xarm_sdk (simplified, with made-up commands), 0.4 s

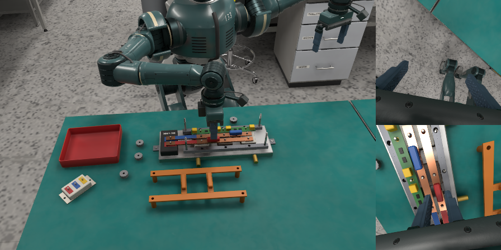R 485 -182 85, 0 1 -100, 93 -36 0, 25. L 360 340 198, 0 -1 -100, 8 -100 1, 110. Base. Camera 1143 -520 780, -69 27 -67, 40 92 -4
right.set_servo_cartesian([485.5, -181.7, 85.0, 180.0, -0.4, 68.9])
right.set_gripper_position(195)
left.set_servo_cartesian([359.8, 340.4, 197.7, 179.5, 0.2, 4.5])
left.set_gripper_position(850)
base.move(0.0, 0.0, 0.0)

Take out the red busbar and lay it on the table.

right.set_servo_cartesian([485.8, -181.6, 67.2, 180.0, -0.4, 68.9])
left.set_servo_cartesian([359.9, 340.3, 197.7, 179.5, 0.2, 4.5])
